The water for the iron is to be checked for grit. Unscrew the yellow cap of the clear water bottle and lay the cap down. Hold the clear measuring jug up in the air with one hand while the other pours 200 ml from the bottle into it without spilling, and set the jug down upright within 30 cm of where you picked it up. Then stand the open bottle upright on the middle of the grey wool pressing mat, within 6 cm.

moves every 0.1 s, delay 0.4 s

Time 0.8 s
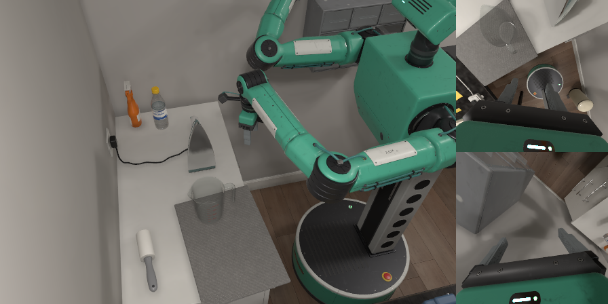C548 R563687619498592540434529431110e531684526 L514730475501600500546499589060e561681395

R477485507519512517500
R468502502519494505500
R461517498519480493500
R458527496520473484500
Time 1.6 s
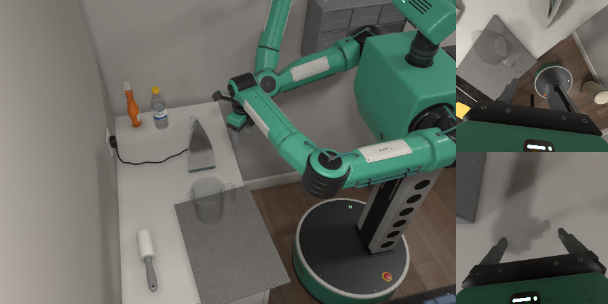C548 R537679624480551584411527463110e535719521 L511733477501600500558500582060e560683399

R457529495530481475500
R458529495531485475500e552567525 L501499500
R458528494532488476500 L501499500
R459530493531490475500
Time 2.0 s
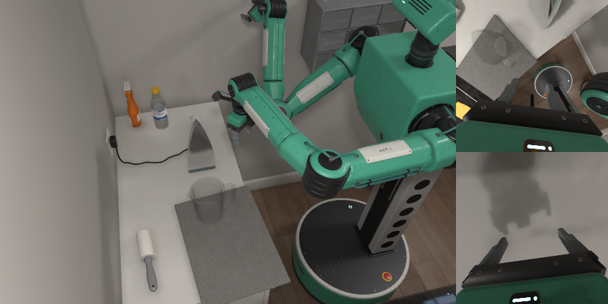C548 R518692622464526590443570457110e551750520 L511733477501600500558500581060e560683399

R461532490528491474500
R463534485522490473500
R465538480515489472500e521517521
R469539477510488472500e515512518
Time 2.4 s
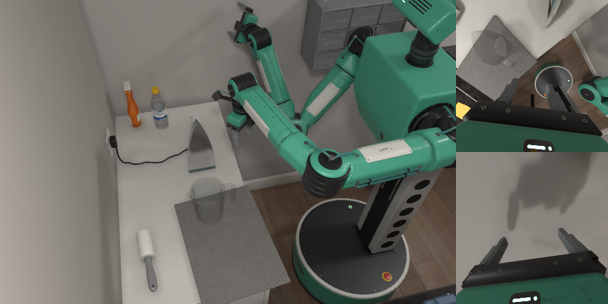C548 R499705618453499588480598490110e572774532 L511733477501600500558500581060e560683399

R470541476508486472500e512509518
R470541476509485474500e511507519
R470541475511484475500e511507523
R470541475512482477500e510506527
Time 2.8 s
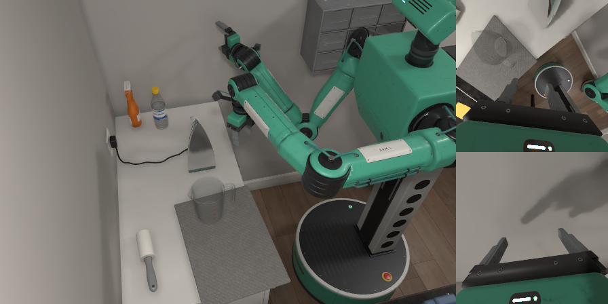C548 R484722610440503580521597513110e582783541 L511733477501600500558500581060e560683399

R469541475514481478500e509505531
R469540474516480481500e507503534
R470539474517480483500e506501537
R470538474518479485500e503498539
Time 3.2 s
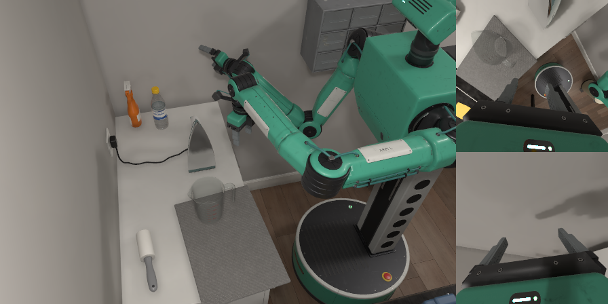C548 R471741599425514565548580537110e587786550 L511733477501600500558500581060e560683399

R469538474519479487500e500494539
R469538474521479490500
R470537473522478493500
R471537474523479495500
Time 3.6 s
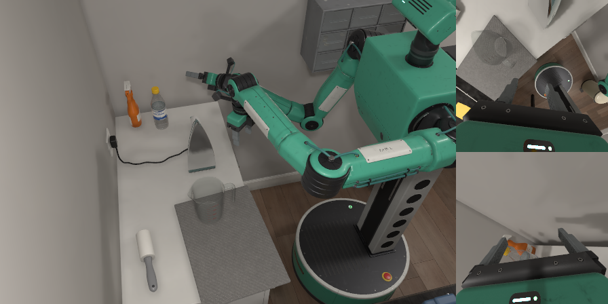C548 R459756589415519548550556566110e590787565 L511733477501600500558500581060e560683399

R472535475523480497500
R475530477520483499500
R481522482516487501500
R489512487510491501500
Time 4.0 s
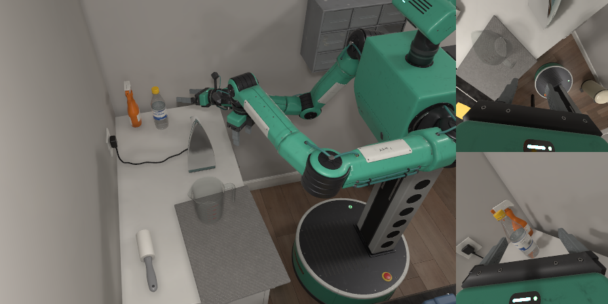C548 R444776576405517525528520594110e588783579 L511733477501600500558500581060e560683399

R496503493
R500497499501499500500
hold
hold
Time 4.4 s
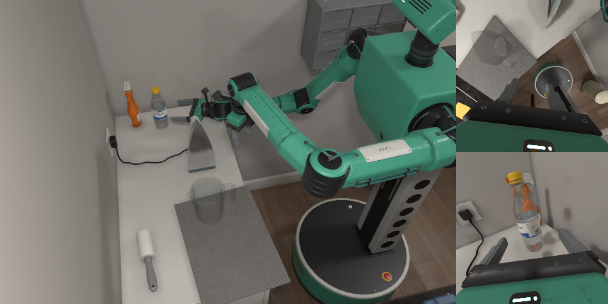C548 R438785570402513512512501599110e584780581 L511733477501600500558500581060e560683399

hold
hold
R501496499 L503498498
hold
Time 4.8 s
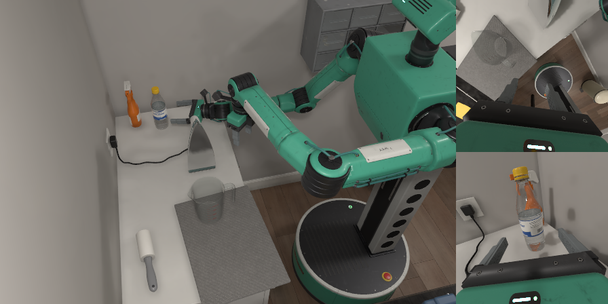C548 R437785570402513511512500599110e583780582 L511733477501600500558500581060e560683399

hold
hold
R494499500500500501496
R486499501500500501493
R478500501500500500493
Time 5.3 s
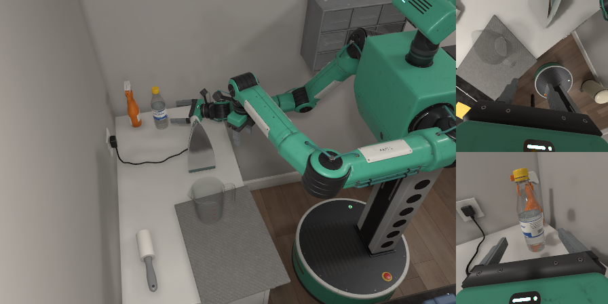C548 R437785570402513511512500599110e583780582 L511733477501600500558500581060e560683398

R472500503500500500493
R470501503500500500493
R471501503500500500493
R476500502500500500493
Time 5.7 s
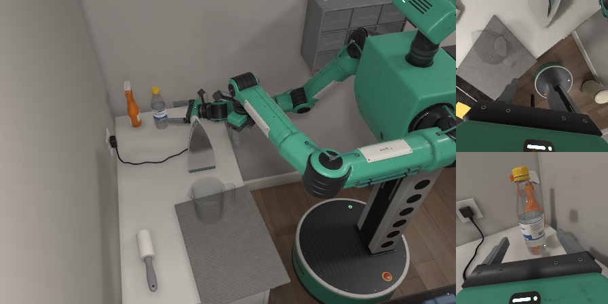C548 R431785570401513511512500599099e578778579 L511733477501600500558500581060e560683398

R483499501500500500495
R493499500
R499498500
hold
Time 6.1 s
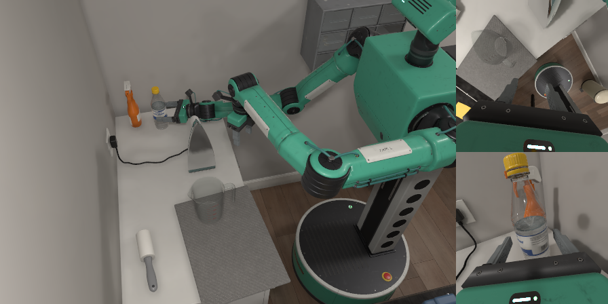C548 R418786572401512511512500599085e566772571 L511733477501600500558500581060e560683398

R502497500500500500493
hold
R502498499500500500493
hold
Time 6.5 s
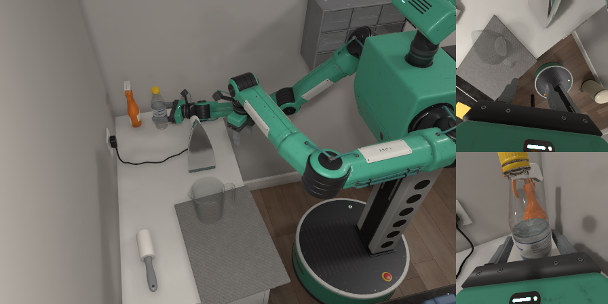C548 R416786572401512511512500599084e564771569 L511733477501600500558500581060e560683398

R502498499500500500493
hold
R501497500500500500493
hold
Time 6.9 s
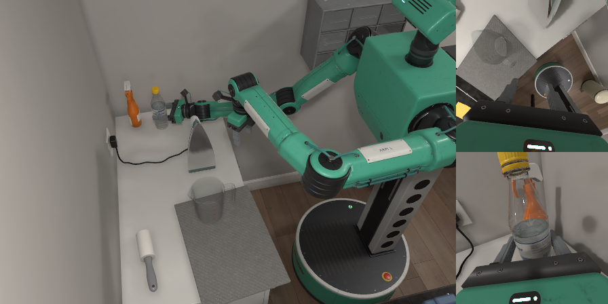C548 R416786572401513511512500599070e564771569 L511733477501600500558500581060e560683398

hold
R502497499500501500493
hold
R502497499500500500493
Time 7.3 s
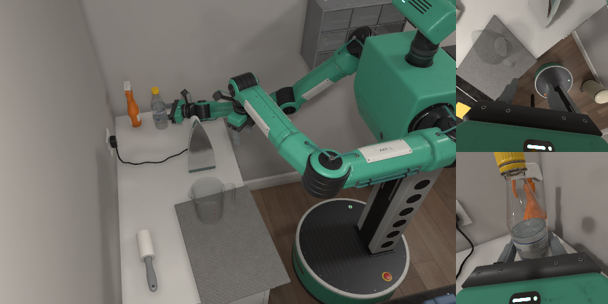C548 R416786572402513511512500599060e564770570 L511733477501600500558500581060e560683398

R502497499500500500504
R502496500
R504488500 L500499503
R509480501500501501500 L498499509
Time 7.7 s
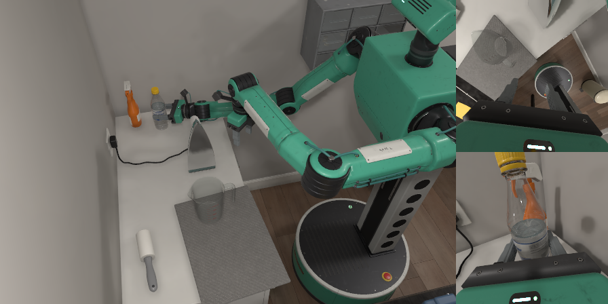C548 R416786572402513512512500599059e564771569 L511733477501600500558500581060e560683398

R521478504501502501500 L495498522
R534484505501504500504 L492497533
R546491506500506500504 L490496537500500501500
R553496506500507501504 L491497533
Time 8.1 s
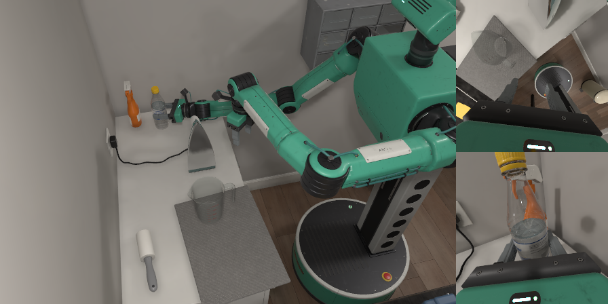C548 R417783572402513513513500599060e565771573 L510733478501600500558500581060e559683400

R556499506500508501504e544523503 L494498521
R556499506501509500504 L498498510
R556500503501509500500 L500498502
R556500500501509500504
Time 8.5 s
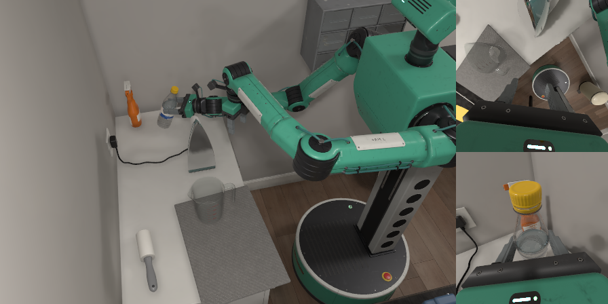C548 R435779575403513520520500598067e580779581 L505732493500600499558500581060e555682415

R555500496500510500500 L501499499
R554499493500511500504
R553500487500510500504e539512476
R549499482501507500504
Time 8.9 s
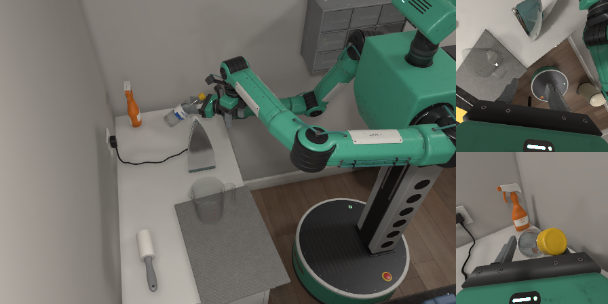C548 R461779576406513533533500594063e600787580 L504732496500600500558500581060e555682418

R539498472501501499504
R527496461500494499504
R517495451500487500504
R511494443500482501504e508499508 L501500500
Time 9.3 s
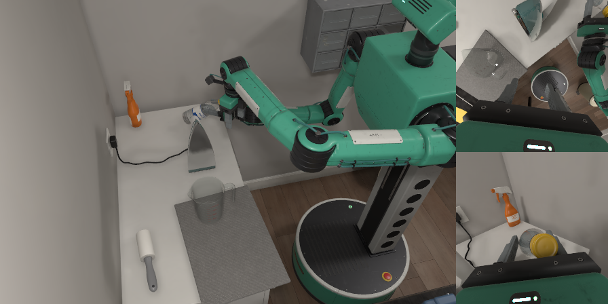C548 R480779571411512543543500590059e618792571 L504732496500600500558500581060e555682418

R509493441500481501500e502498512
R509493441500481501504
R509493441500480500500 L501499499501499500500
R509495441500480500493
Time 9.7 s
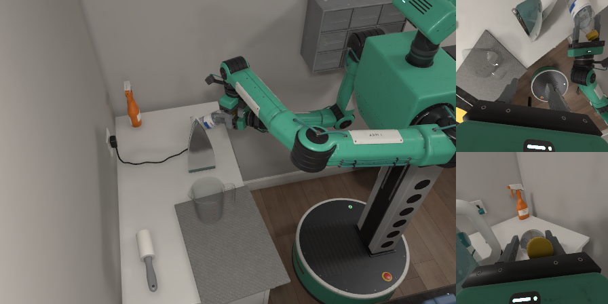C548 R490777549404513525525500597055e626793570 L504732496500600500558500581060e555683418

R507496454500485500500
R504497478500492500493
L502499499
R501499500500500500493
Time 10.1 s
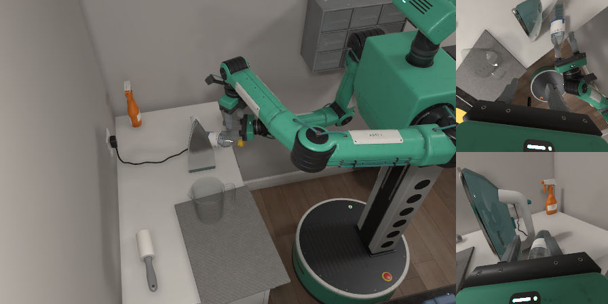C548 R494775524401513498498500600043e624792574 L504732496500600500557500582060e555683418

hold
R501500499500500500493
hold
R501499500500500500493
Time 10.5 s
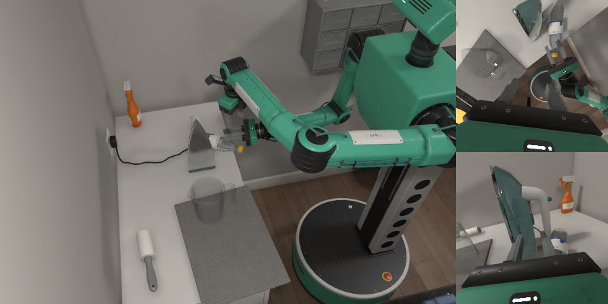C548 R494775522401513495495500600029e623792575 L504732496500600500558500582060e555683418

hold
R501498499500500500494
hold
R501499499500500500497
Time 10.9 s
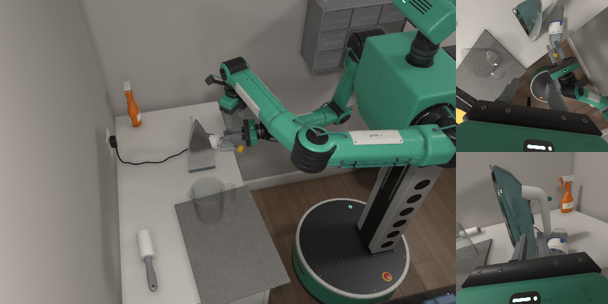C548 R494775522401513495494500600015e623792575 L504732496500600500558500582060e555683418

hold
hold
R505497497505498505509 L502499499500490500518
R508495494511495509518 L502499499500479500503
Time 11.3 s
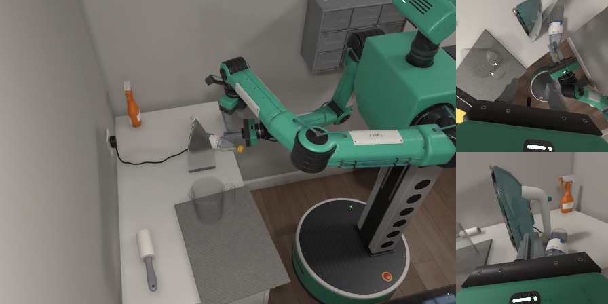C548 R494775521401513495494500600000e623792575 L504732496500600500558500582060e555683418

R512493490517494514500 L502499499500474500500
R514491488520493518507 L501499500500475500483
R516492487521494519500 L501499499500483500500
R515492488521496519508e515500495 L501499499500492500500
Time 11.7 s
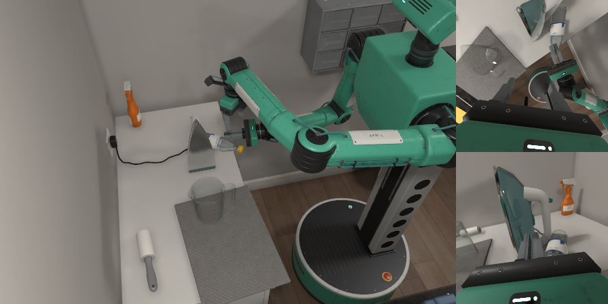C548 R495774520401507492492492599018e625792577 L504732496500600500545500589077e555683418

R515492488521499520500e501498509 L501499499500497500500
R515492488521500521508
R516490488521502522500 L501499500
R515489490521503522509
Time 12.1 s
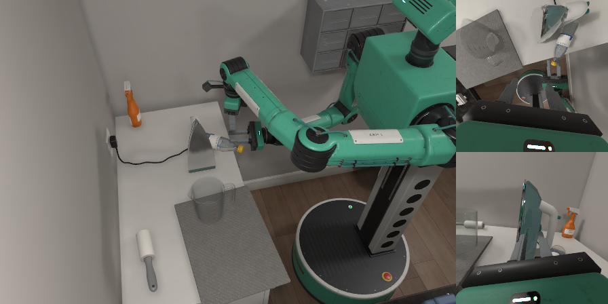C548 R501771516403484483491461592033e633792575 L504732496500600500520500598060e555682418

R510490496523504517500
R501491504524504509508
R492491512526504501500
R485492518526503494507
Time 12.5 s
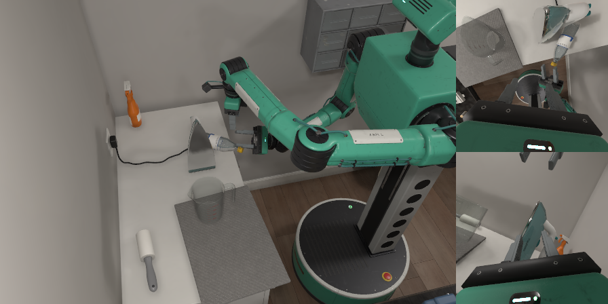C548 R508768511411461477509435575050e626789586 L504732496501600500519500598060e555682418

R484494519525501492500
R486493518524499493508
R487493518524497494500e516513425
R487496518524496494507e495507452
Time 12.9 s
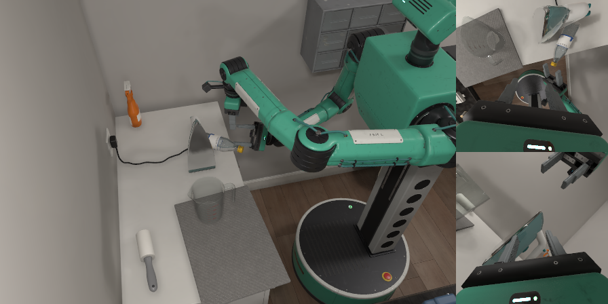C548 R504765516411467468516412546065e629788587 L504732496501600500519500598060e555682418

R484497520525494494500e476503490
R483496522526493494504e466500516
R486498518525493493500e465498526
R491503512523494491500e468496524
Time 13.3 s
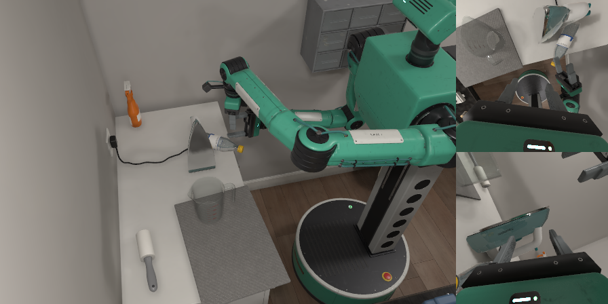C548 R497763524411491455506400507080e636793564 L504732495500600500519499598060e555682418

R496509506522495488500e472496516
R499513502521497487500e474496509
R500516500520498486500e473496508
R501517500519498485500
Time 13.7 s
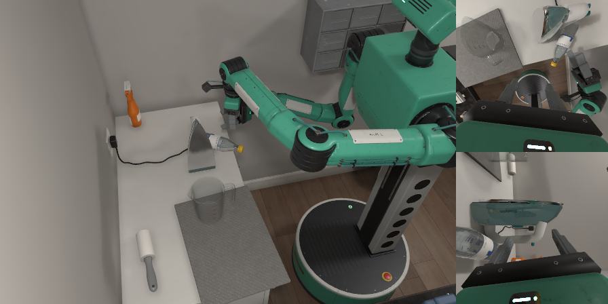C548 R491763531415515449498403475084e623792572 L504732496501600500520500598060e555682418

R501517501519497485500
R501516501519497485500
R502515501519496485500
R503515502519495484500
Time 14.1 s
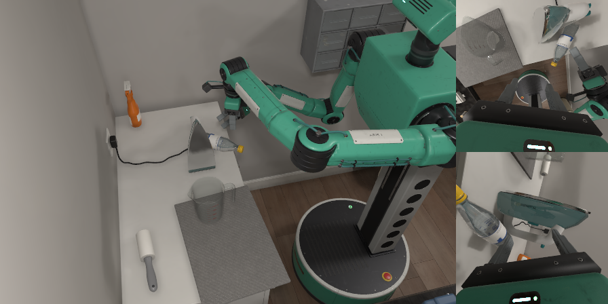C548 R490770532423546455481417448084e612791576 L504732496501600500519500598060e555682418

R503515502518495484500
R503514502518495484500
R503514502517494484500
R503513502516494484500 L502499499500500501500
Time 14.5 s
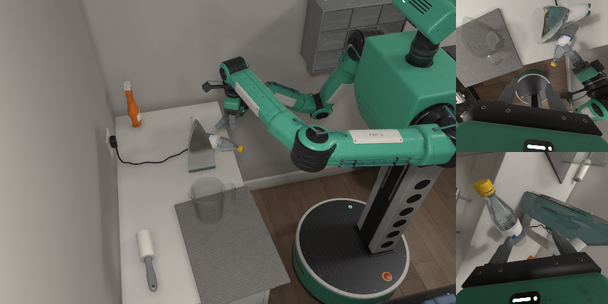C548 R491778534441575470468444423084e598786581 L504732496501600500519500598060e555682418

R503510502513495486500
R503507501510496489500
R503503500506498494500
R502500500
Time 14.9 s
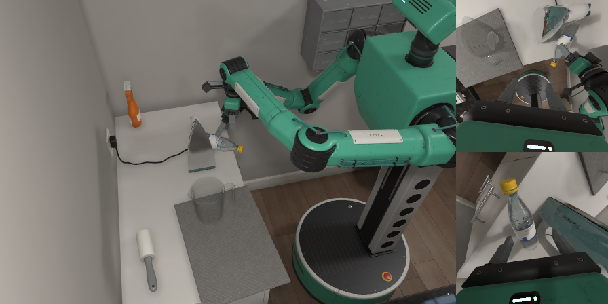C548 R491785536462592488465473410084e585781583 L504732496500600500520500598060e555682418

hold
hold
R501499499
hold
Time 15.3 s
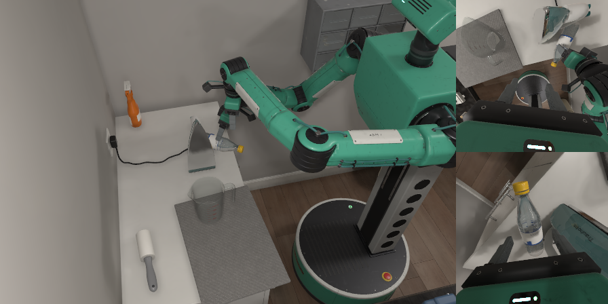C548 R492786536469595494466483408084e579778582 L504732496500600500519500598060e555682418

hold
R501500499
hold
R502500499
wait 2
R499504499
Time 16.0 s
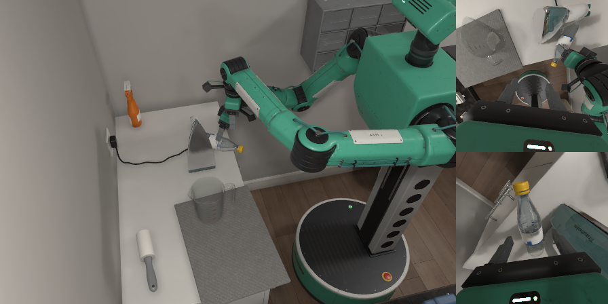C548 R492787536469595494466483408084e580778582 L504732496500600500519500598060e555682418

R497511499500500500497
R495518500
R494522500
R493524500
R493523499500500500500
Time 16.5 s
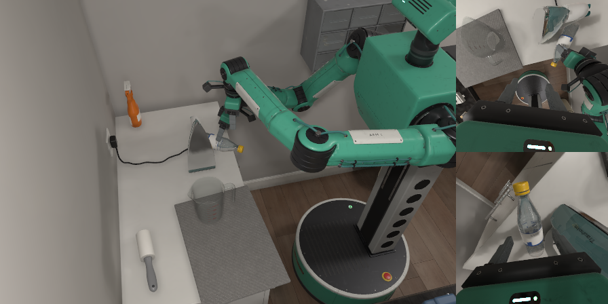C548 R491788536469595494466482408083e580778582 L504732496500600500519500598060e555682418

R495519499
R497513499
R499506500
R500501500
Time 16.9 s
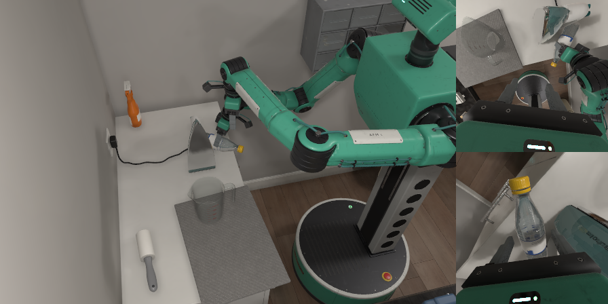C548 R488800536469595494465483408081e582780581 L504732496500600500519500598060e555682418

R501499500
R501499499500500500493
hold
R501498499500500500493
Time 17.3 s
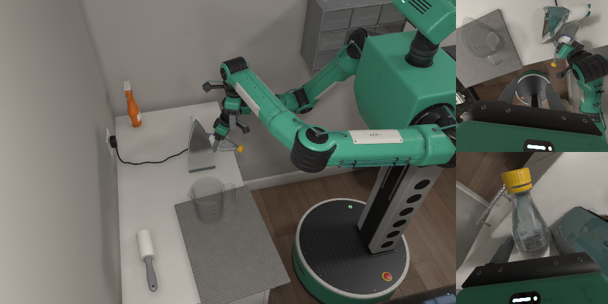C548 R486804536469595494466483408081e582780581 L504732496500600500520500598060e555682418

hold
R501499500500500500493
R501499500
R501499500501500500493
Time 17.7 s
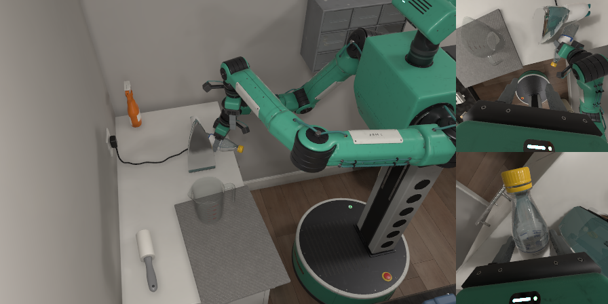C548 R486804536469595493466483408067e582780581 L504732496500600500519500598060e555682418

hold
hold
hold
R502494502500500500493 L501490506
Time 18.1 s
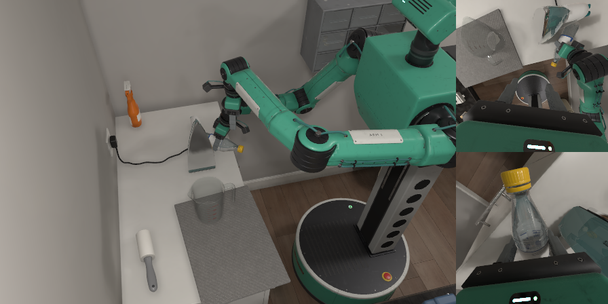C548 R486803536469595493466482408060e582780581 L504732496500600500519500598060e555682418

R503488504500500501504 L500479514
R504481505498501502504 L501470522
R506480504496502503500 L501467524
R508483500493503505500 L501472520
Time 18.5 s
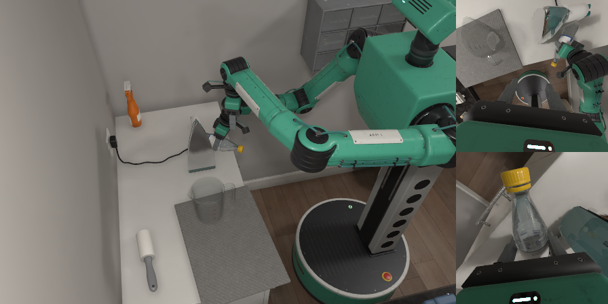C548 R486803536470595494466483408060e582780581 L504732496500600500519500598060e555681419

R509489497489505507500 L501483511
R509493495487506509500 L501492504500500500500
R509494494486507510500
R509495494486507511500 L502499499
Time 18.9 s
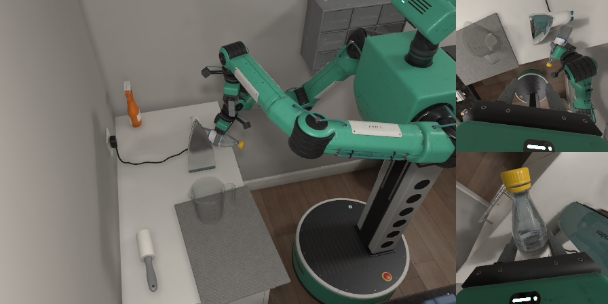C548 R488797538467594490464478409059e585781583 L504720506500600500520500598060e555675429

R510495495486507512500
R510495495487506512500
R510494496487506512500
R509494496487505511500
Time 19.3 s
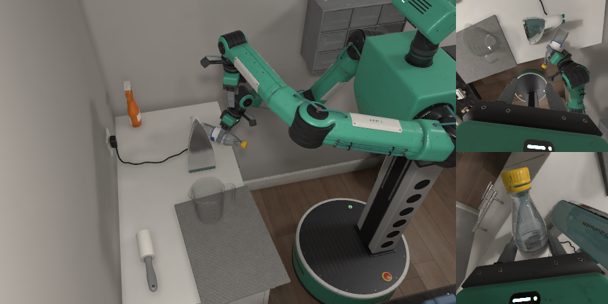C548 R491795536454585476461456419059e598786582 L503717508500600500520500598060e555674431

R509495496487504510500
R507496498486500507500
R505496501485496503500
R503496504484493500500
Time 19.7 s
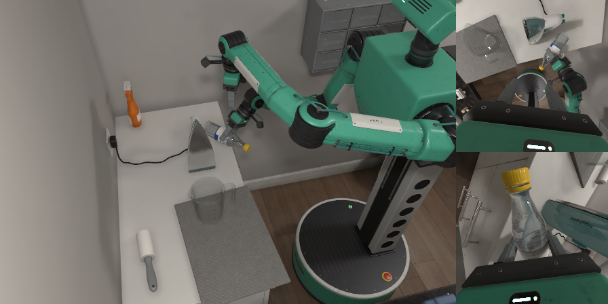C548 R495793534437568463464432436059e614790579 L503717508500600500520500598060e555674431

R502496504484492498500
R502496504484492496500
R503494502485492495500
R505491499485494493500
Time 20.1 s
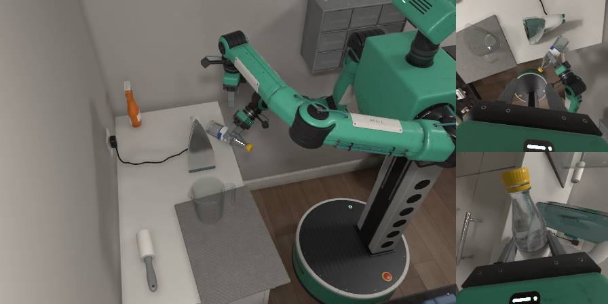C548 R497792534435556450469419449059e620790583 L503717508500600500520500598060e555674432

R506489496486495491500
R507488492487497488500
R508487490488498487500
R509486489488498486500
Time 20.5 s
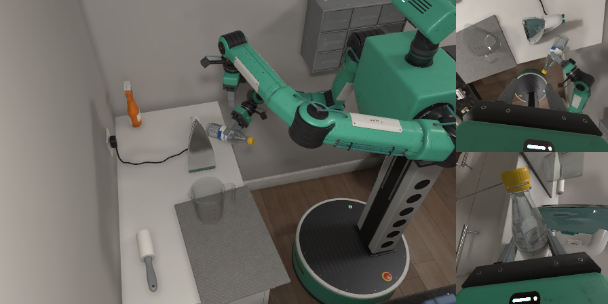C548 R498791535447546429467411468059e617788588 L503717508500600500520500598060e555674431

R509485489488499486500
R508486489488499486500
R508486489488500486500
R507485490489500486500
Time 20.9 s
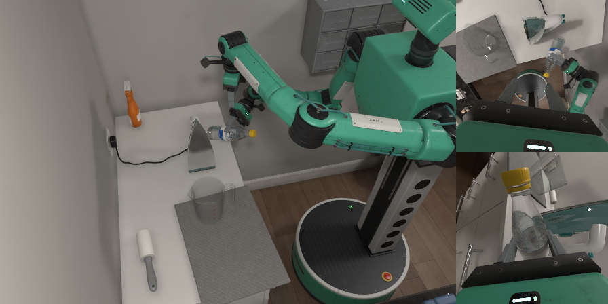C548 R501787532457542420452414481059e614788588 L503717508500600500520500598060e555674431

R507484489490500485500
R506483487491500485500
R504482485491501484500
R501479482491501484500
